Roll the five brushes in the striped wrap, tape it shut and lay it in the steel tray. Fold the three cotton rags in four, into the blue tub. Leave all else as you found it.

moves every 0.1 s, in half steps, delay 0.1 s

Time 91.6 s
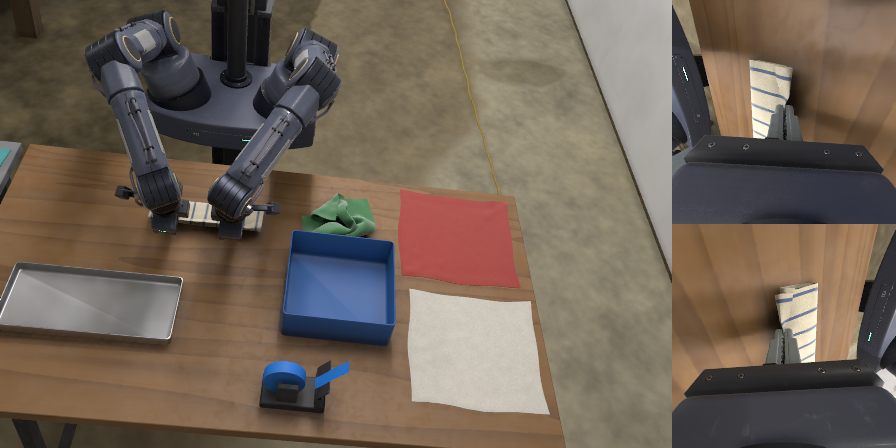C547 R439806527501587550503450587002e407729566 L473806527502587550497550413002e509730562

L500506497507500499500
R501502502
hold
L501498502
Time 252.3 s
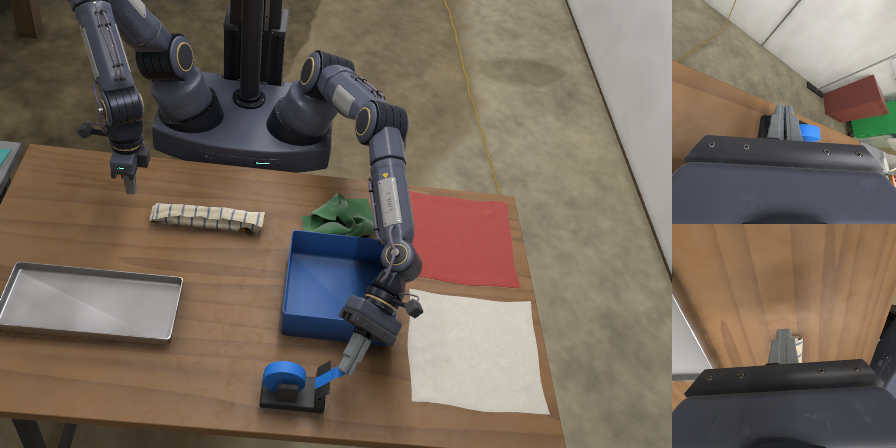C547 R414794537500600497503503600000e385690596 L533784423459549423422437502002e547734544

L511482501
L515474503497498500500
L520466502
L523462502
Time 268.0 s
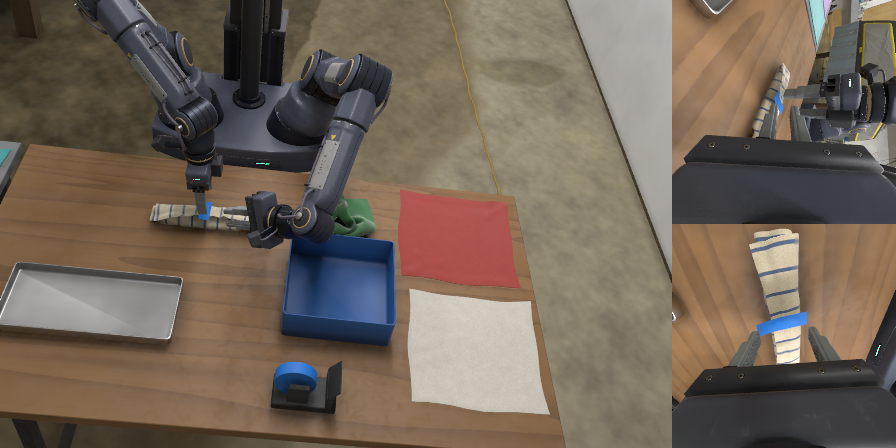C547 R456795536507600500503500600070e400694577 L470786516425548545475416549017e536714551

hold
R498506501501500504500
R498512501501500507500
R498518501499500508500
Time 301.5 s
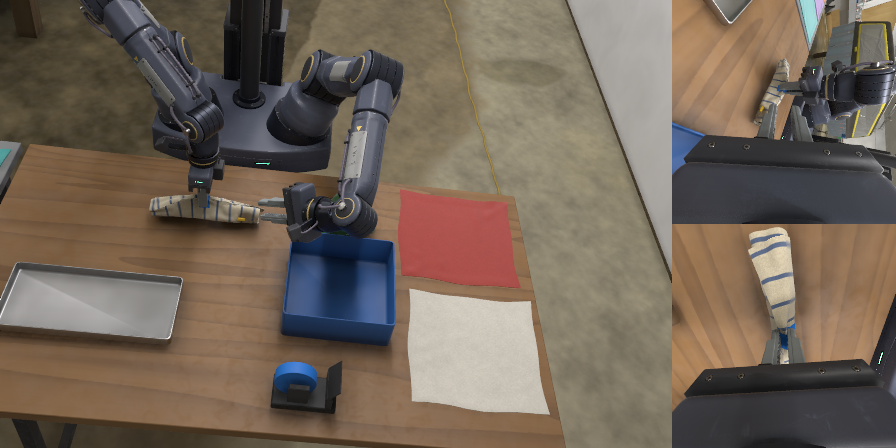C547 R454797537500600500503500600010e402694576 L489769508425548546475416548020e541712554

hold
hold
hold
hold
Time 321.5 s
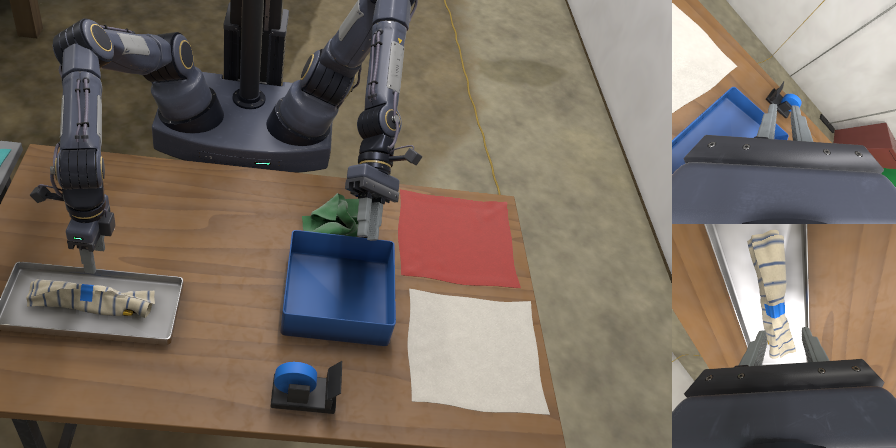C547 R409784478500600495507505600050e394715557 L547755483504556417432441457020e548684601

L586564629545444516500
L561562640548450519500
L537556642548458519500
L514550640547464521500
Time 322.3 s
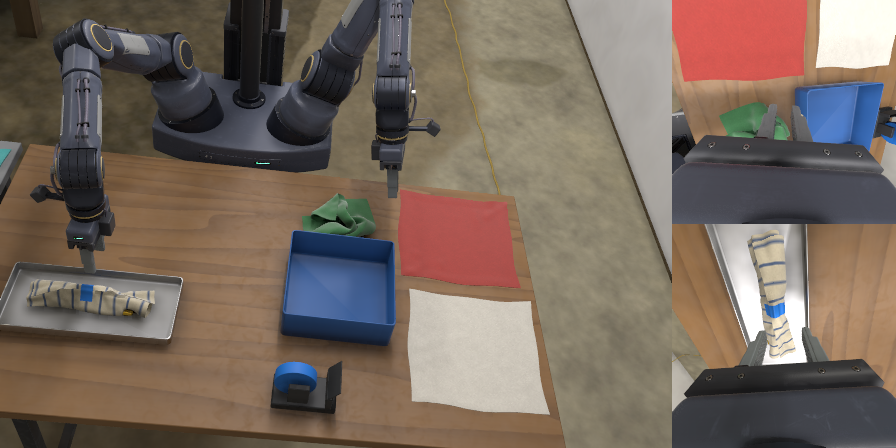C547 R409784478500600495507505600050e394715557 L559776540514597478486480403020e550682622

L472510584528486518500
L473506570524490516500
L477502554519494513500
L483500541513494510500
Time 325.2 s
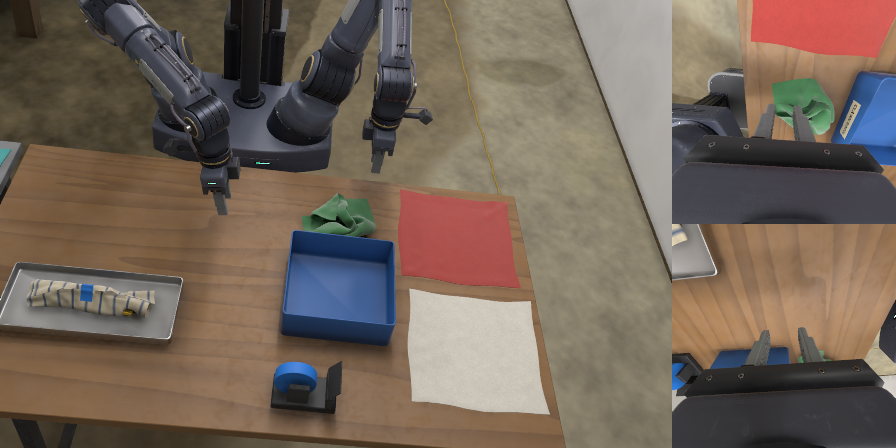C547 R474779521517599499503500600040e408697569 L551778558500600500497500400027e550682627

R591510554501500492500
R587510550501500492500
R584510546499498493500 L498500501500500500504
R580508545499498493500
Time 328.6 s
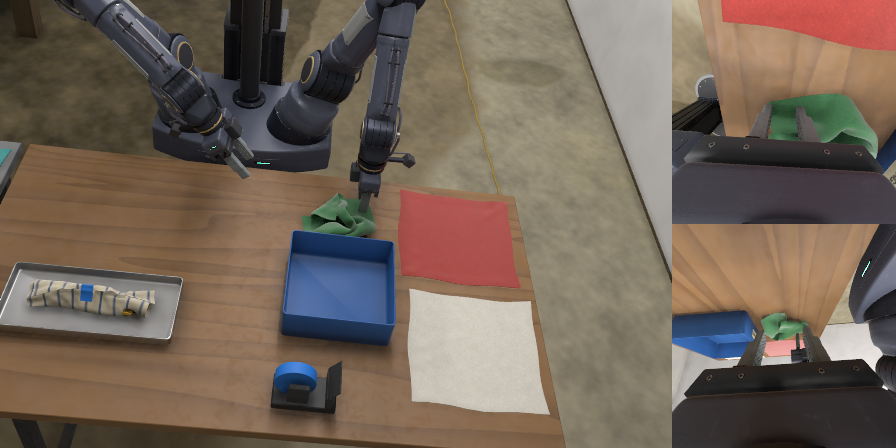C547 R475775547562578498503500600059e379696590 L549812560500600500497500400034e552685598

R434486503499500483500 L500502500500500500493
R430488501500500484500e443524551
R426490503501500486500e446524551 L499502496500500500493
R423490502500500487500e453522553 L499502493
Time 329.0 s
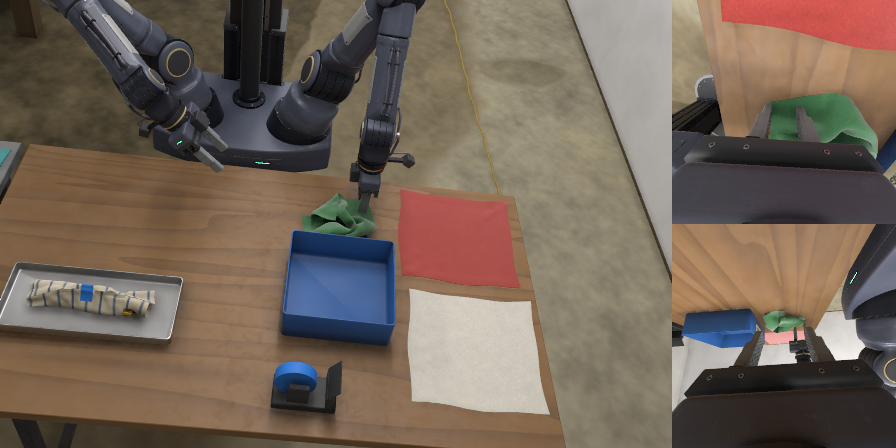C547 R458772547572569498503500600060e367700601 L549812560500600500497500400034e552686598

R423490505500500487500 L499502490
R427490504500500487500 L499502493500500500493
R437492503500500487500 L499502490
R453494503501500489500 L499502493500502500493
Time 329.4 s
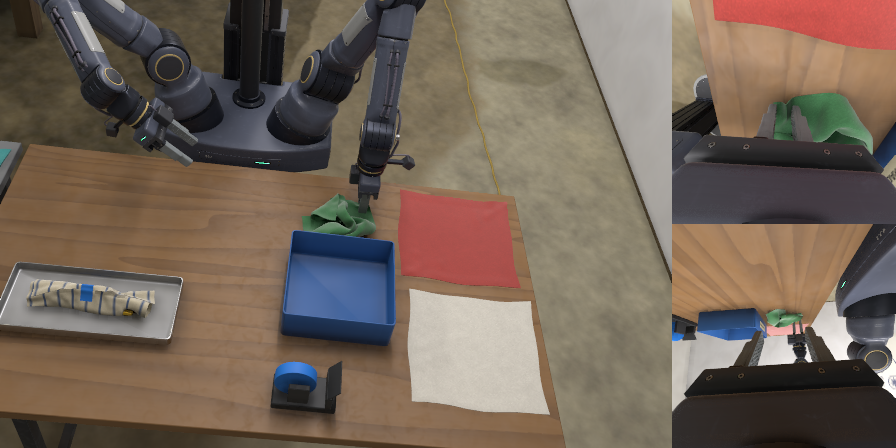C547 R444770548578563497503501600060e359705612 L549812558500600500497500400020e552686596

R470494502501500489500
R486496502 L500502500500500500495
R496498501500500497500
R501498502 L501502502500500500497
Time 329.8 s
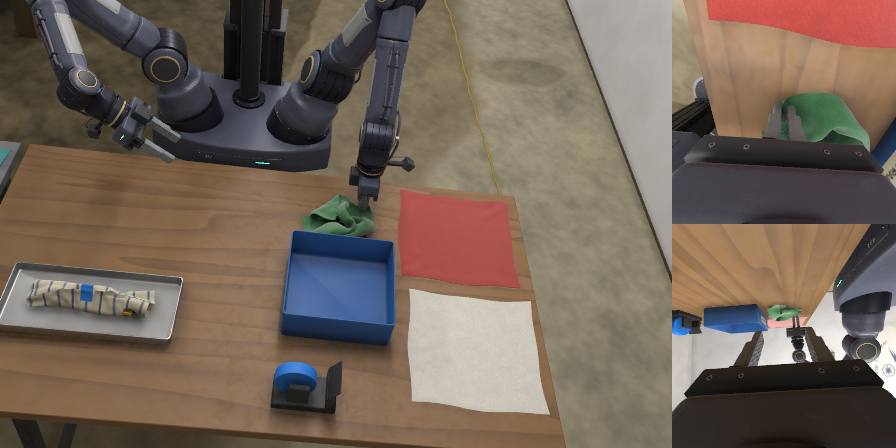C547 R438770548582557497503500600060e356708614 L549812557500600500497500400006e552686596

hold
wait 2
R503500503 L501502502500500500497
R504500502
R504500502
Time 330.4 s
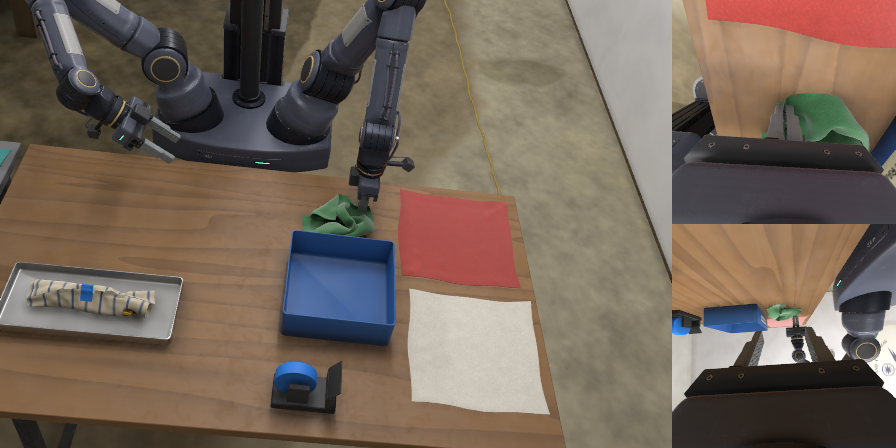C547 R438770548582557497503500600060e356708614 L549812557500600500497500400003e552686596

hold
hold
L500488503
L498472501
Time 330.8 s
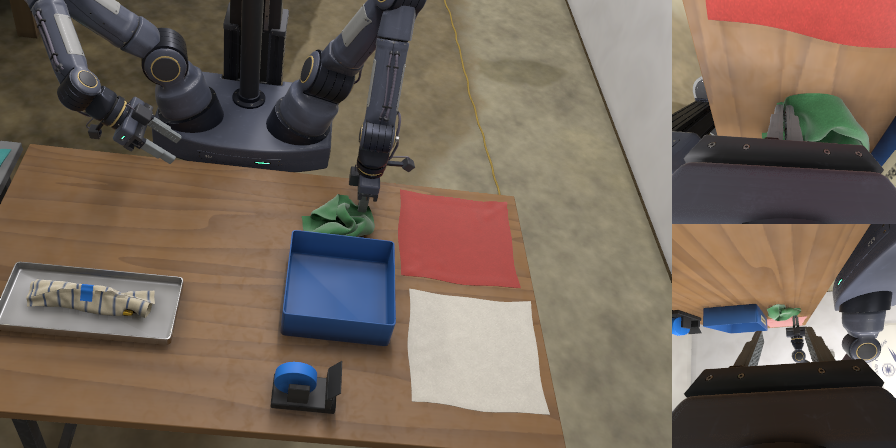C547 R439770548582557497503500600060e356708614 L549812557500600500497500400003e552686597

L496448501
L494432500
L493424498
L492424497
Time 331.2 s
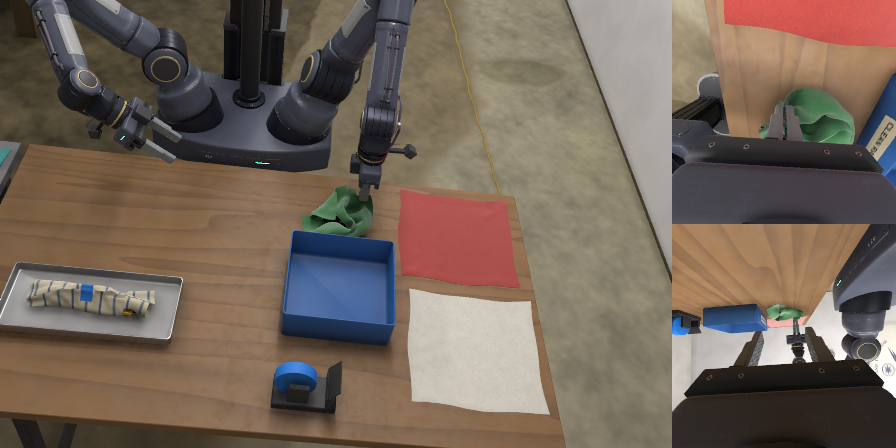C547 R439770548582557497503500600060e356708614 L548798556501600500497500400003e551683610

L490430498500500503500
L489434496500500506500
L485434497500500506500
L482436497501500504500
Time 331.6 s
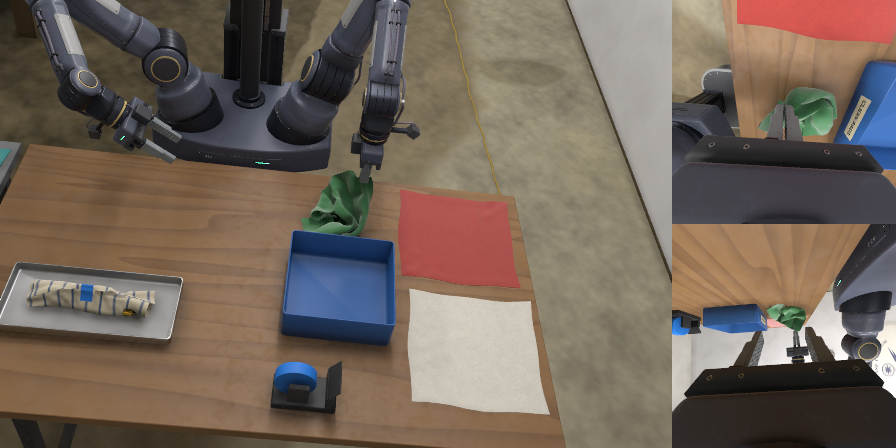C547 R439770548582557497503500600060e356708614 L545783555498600500497500400003e550682621

L478436495501500504500
L476436494501500504500
L475434495500500506500
L472436495500500506500
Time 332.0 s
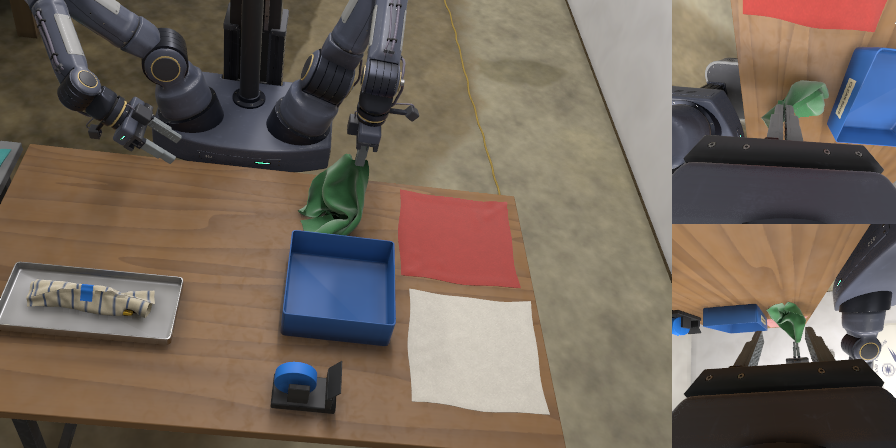C547 R439770548582557497503500600060e356708614 L539767554494600500497500400003e551683627

L471436493501500504500
L471440493501500504500
L468442493501500507500
L464442491501500507500
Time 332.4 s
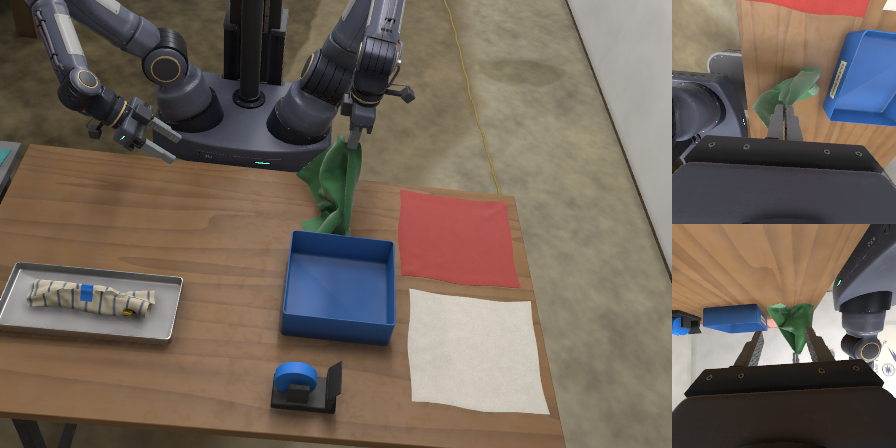C547 R439770548582557497503500600060e356708614 L533756552491600500497500400003e551683628

L460440490501500507500
L455440491501500507500
L454442489500500506500
L450444487498500507500
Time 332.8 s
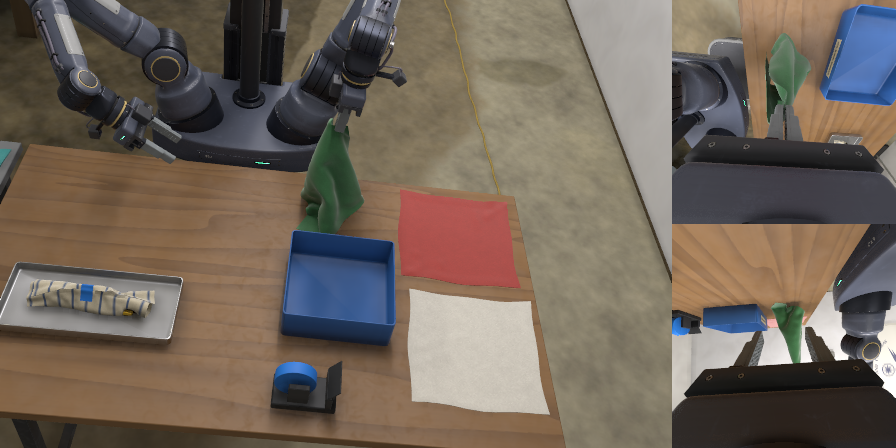C547 R439770548582557497503500600060e356708614 L523743550486599501497500400003e551683625

L448450489499500508500
L448454489501500507500
L448460489501500507500
L447466490501500507500
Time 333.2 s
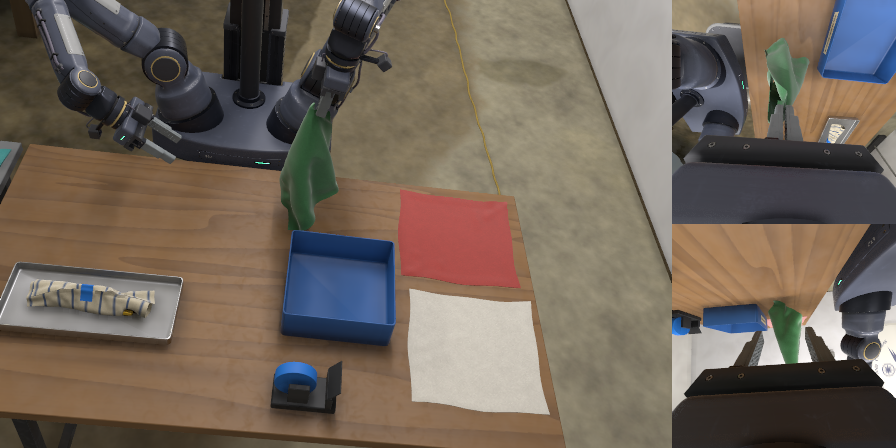C547 R439770548582557497503500600060e356708614 L512733547481598501497500400003e551682619

L445472491500500506500
L443476491498500504500
L436478489498500504500
L434480488501500504500
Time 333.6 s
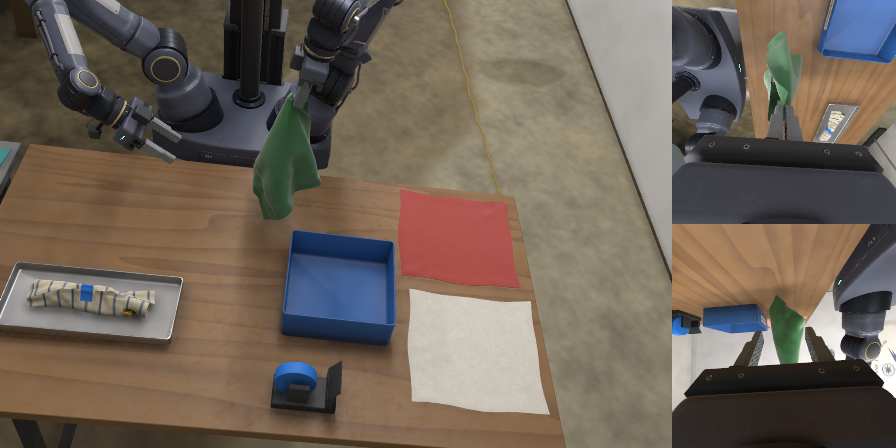C547 R439770548582557497503500600060e356708614 L499727544478598501497500400003e548682612

L437484491501500504500
L444486493498500504500
L458488497498500504500
L473492496
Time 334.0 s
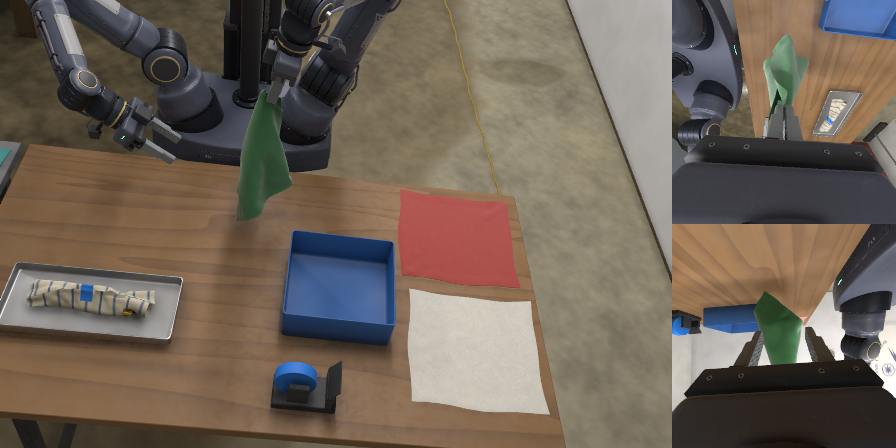C547 R438770548582557497503500600060e356708614 L487724542476597501497500400003e545682605

L489498499500500503500
L498500501500500503500
hold
L501498502
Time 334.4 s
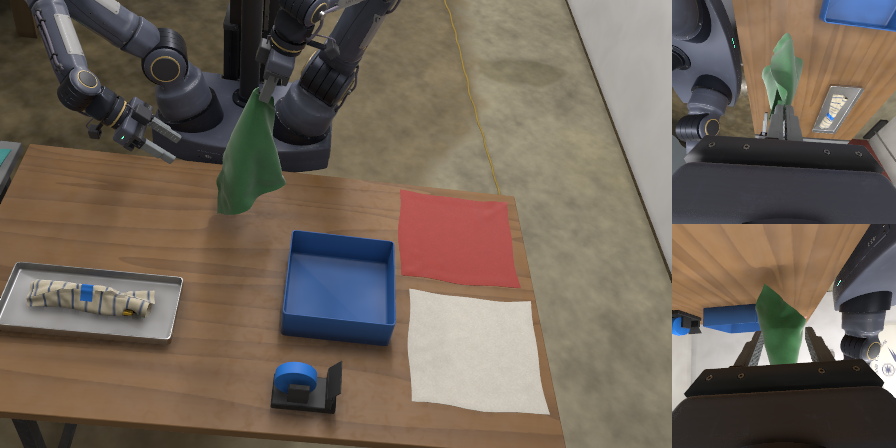C547 R439770548582557497503500600060e356708614 L485724542474597501497500400003e544682604

hold
hold
hold
hold
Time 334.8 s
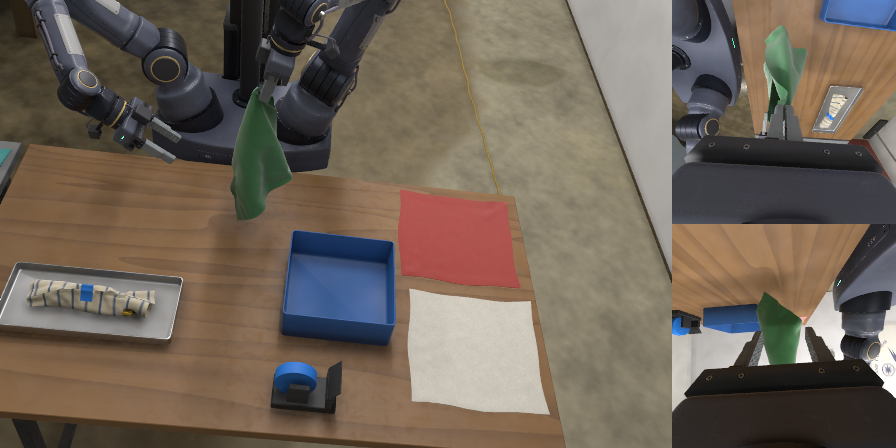C547 R438770548582557497503500600060e356708614 L485724542474597501497500400003e544682604

hold
hold
hold
hold
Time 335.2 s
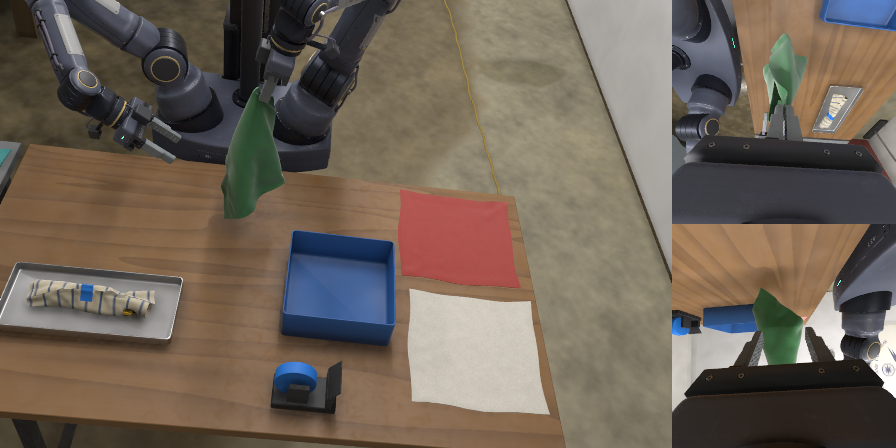C547 R438770548582557497503500600060e356708614 L485724542474597501497500400003e544682604

hold
hold
hold
hold
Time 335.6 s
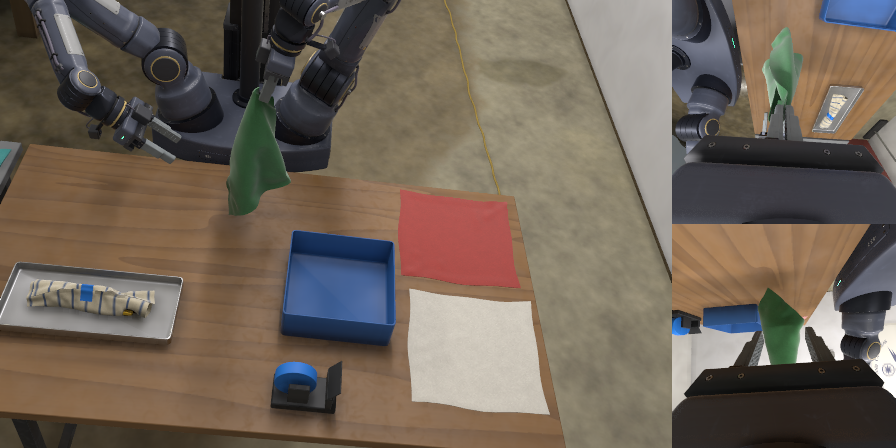C547 R438770548582557497503500600060e356708614 L485724542474597501497500400003e544682604

hold
hold
hold
hold
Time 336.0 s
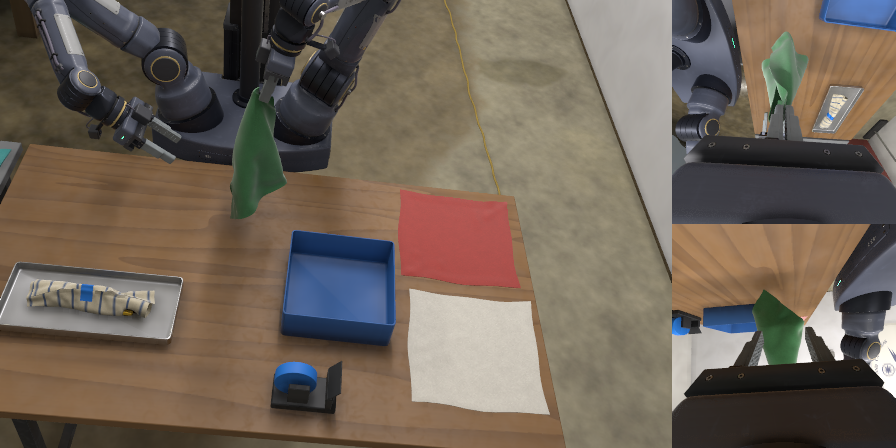C547 R438770548582557497503500600060e356708614 L485724542474597501497500400003e544682604

hold
hold
hold
hold
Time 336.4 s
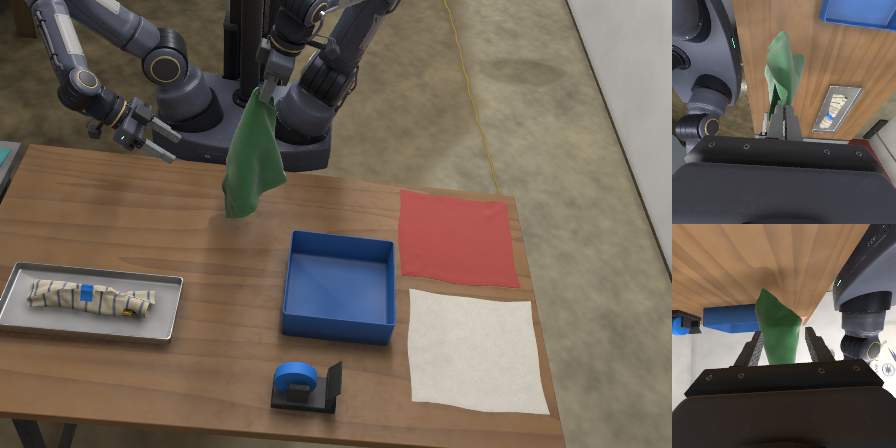C547 R438770548582557497503500600060e356708614 L485724542474597501497500400003e544682604

hold
hold
hold
hold
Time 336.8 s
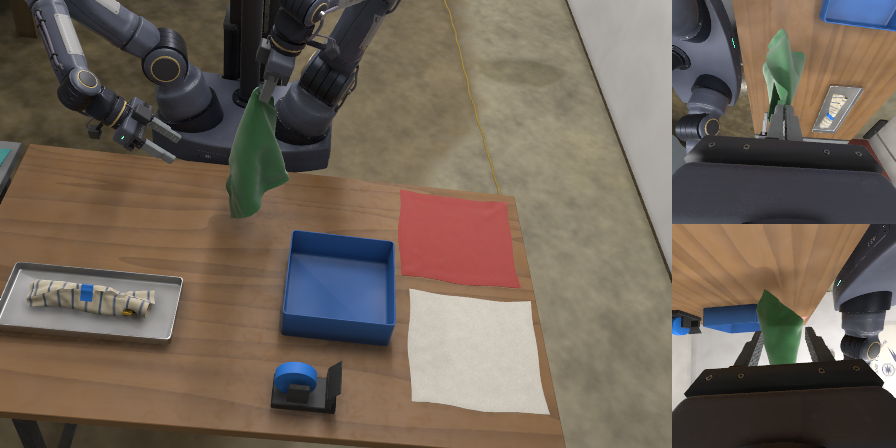C547 R438770548582557497503500600060e356708614 L485724542474597501497500400003e544682604

hold
hold
hold
hold
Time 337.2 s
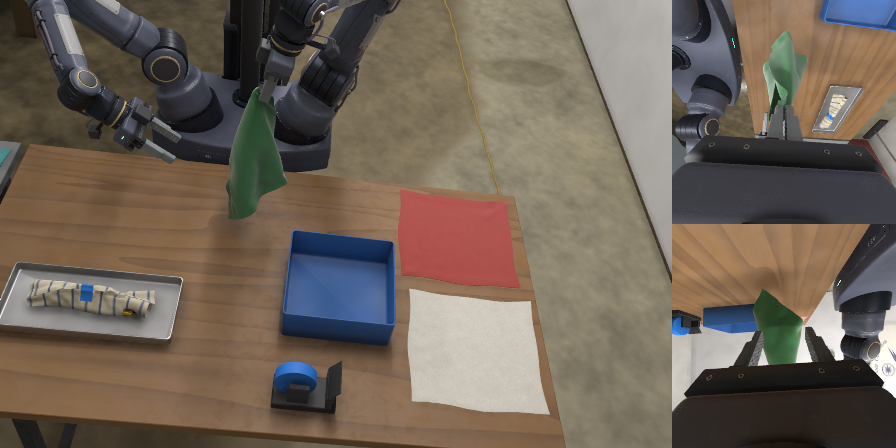C547 R438770548582557497503500600060e356708614 L485724542474597501497500400003e544682604

hold
hold
hold
hold
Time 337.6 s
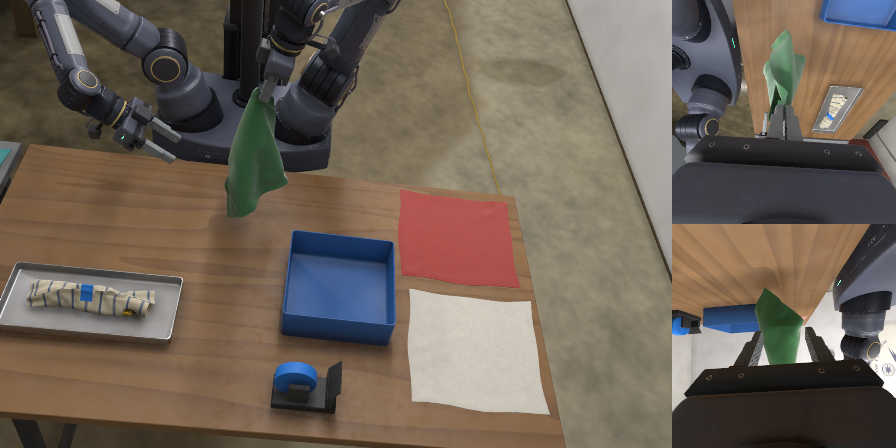C547 R438770548582557497503500600060e356708614 L485724542474597501497500400003e544682604

hold
hold
hold
hold
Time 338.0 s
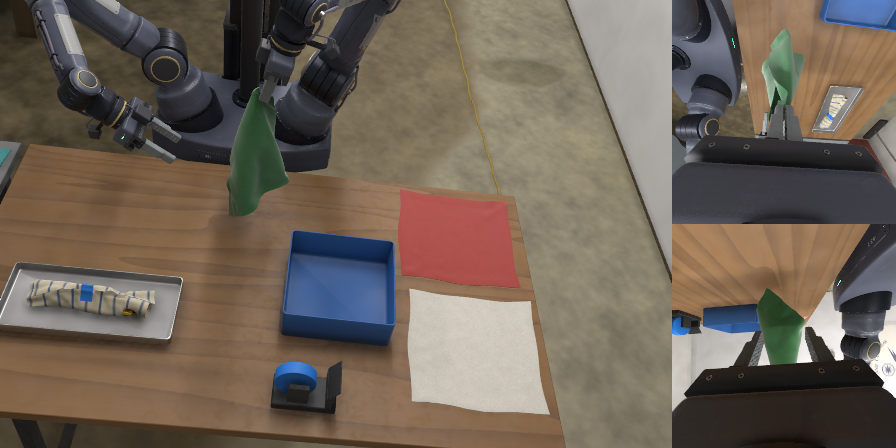C547 R438770548582557497503500600060e356708614 L485724542474597501497500400003e544682604

hold
hold
hold
hold
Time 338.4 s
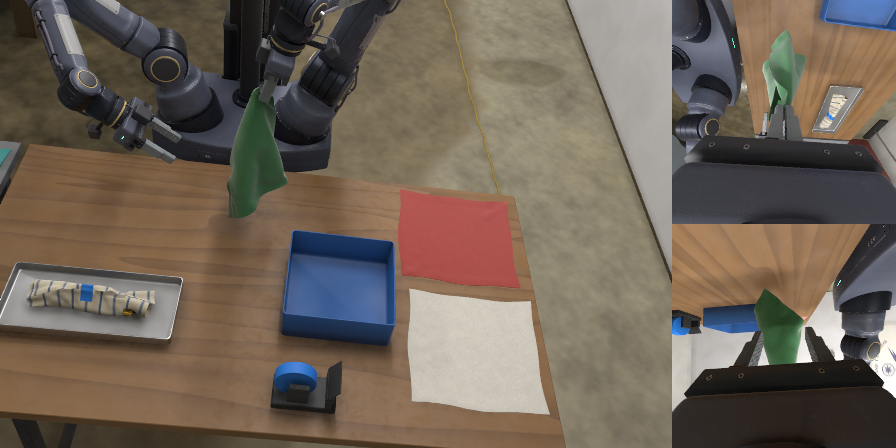C547 R438770548582557497503500600060e356708614 L485724542474597501497500400003e544682604

hold
hold
hold
hold
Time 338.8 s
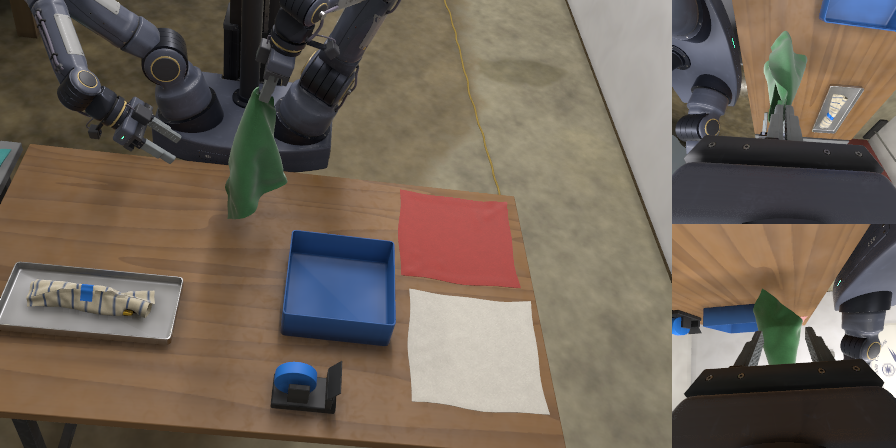C547 R438770548582557497503500600060e356708614 L485724542474597501497500400003e544682604

hold
hold
hold
hold
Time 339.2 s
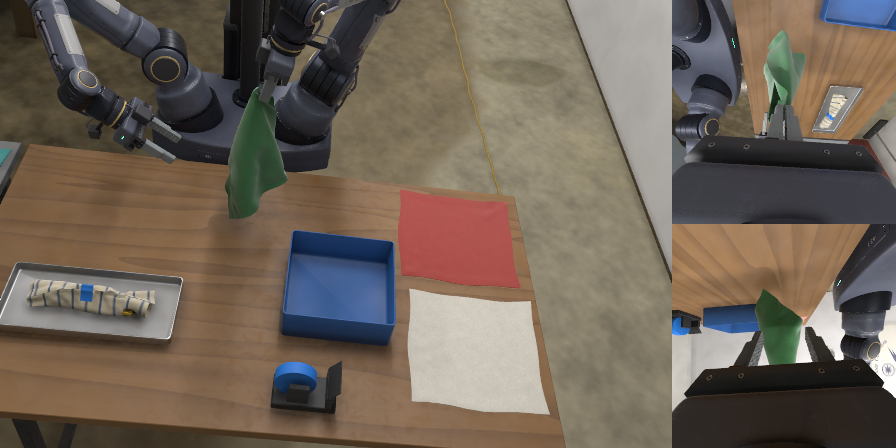C547 R438770548582557497503500600060e356708614 L485724542474597501497500400003e544682604

hold
hold
L501498502500488500500
L501498502500478500500
L501498502500474500500
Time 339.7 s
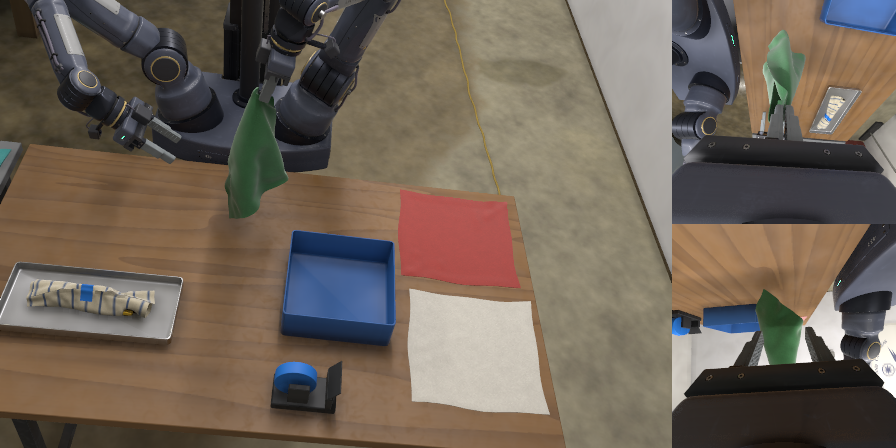C547 R438770548582557497503500600060e356708614 L485724541474597499505500400003e545681605

L502498499500474500500
L502498499500474500500
L502498499500474500500
L500498500498474501500
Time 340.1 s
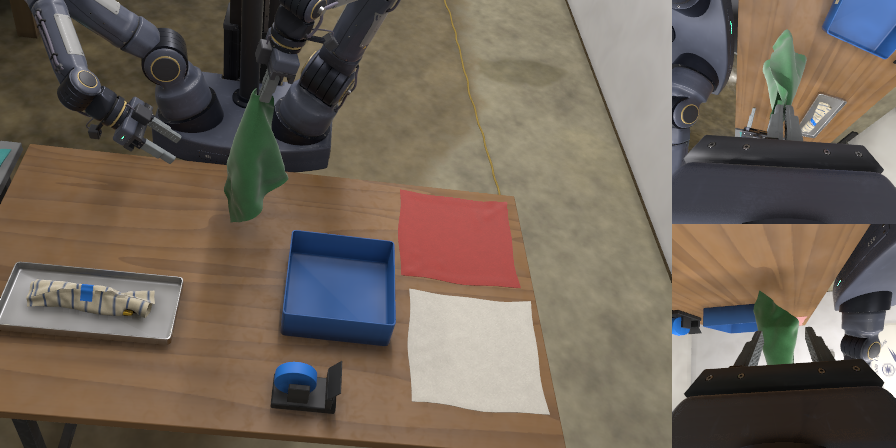C547 R438770548582557497503500600060e356708614 L485724541475597494524501403003e545681606

L500496500498472501500
L502496499500474500500
L502498499500474500500
L502498499500474500500
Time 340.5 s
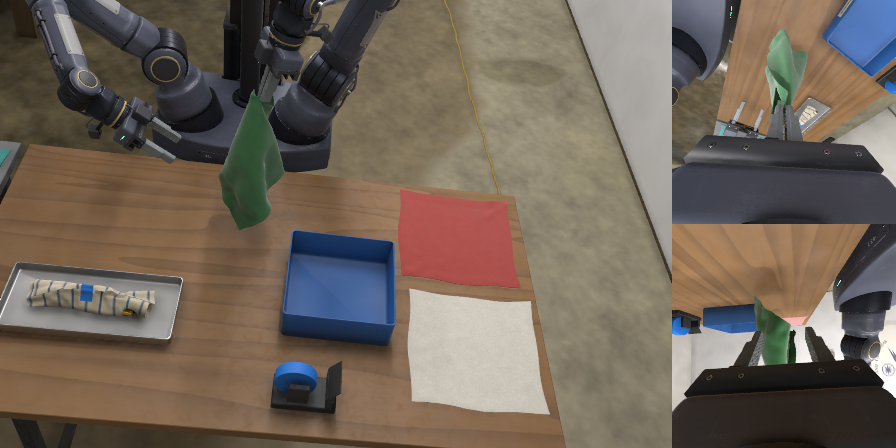C547 R438770548582557497503500600060e356708614 L485723540476597489543500410003e545681608

L502496499499474498500
L502496499499474498500
L500496500500474500500
L502496499500474500500
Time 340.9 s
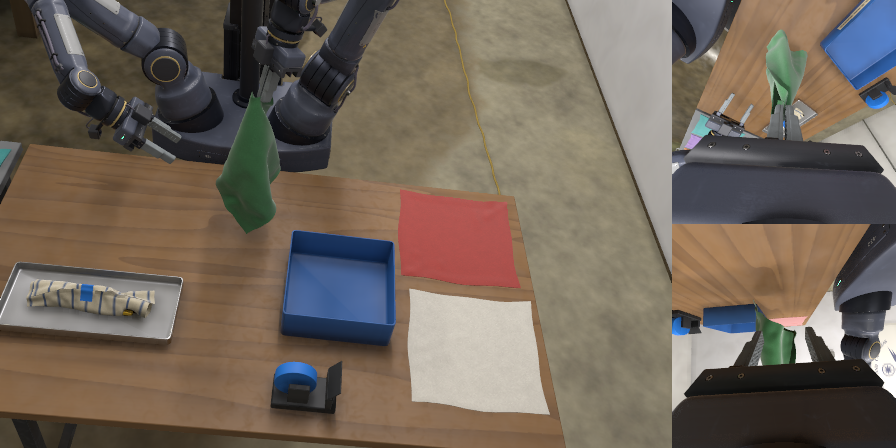C547 R438770548582557497503500600060e356708614 L485723540480597484560500420003e545681608

L502496499500474500500
L502498499500474500500
L503498500500474500500
L503496500500474500500
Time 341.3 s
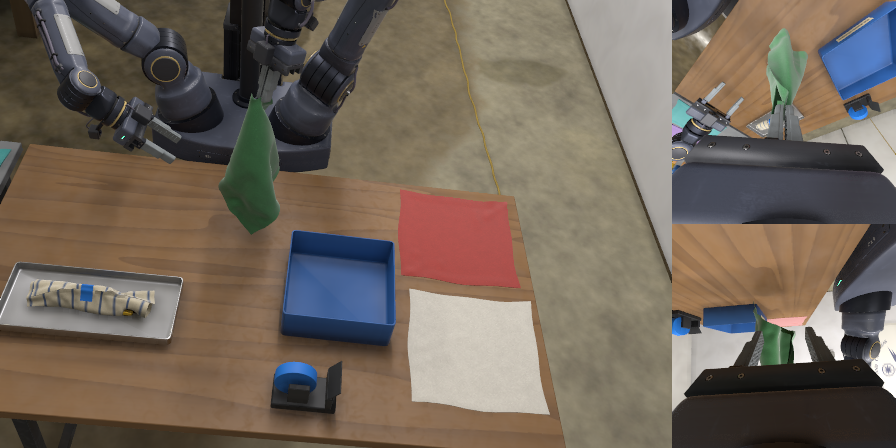C547 R438770548582557497503500600060e356708614 L485722539483597481575500434003e545681608

L503496500498472501500
L500498500498474501500
L503498500500474500500
L503496500500474500500
